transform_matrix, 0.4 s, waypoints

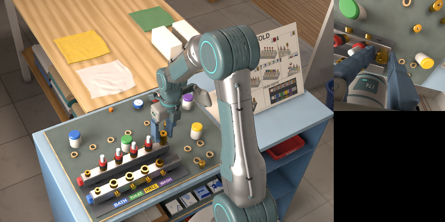R 471 -53 97, 0 0 -100, 3 -100 0, 36. Base. Camera -330 502 1172, 59 -40 -70, -52 -85 5
matrix: 0.999 0.034 -0.004 0.471 0.034 -0.999 0.002 -0.053 -0.004 -0.003 -1.000 0.097; gripper: 0.036
base: 0.000 0.000 0.000

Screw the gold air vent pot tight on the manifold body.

matrix: 0.759 0.651 -0.005 0.481 0.651 -0.759 0.000 -0.050 -0.004 -0.004 -1.000 0.097
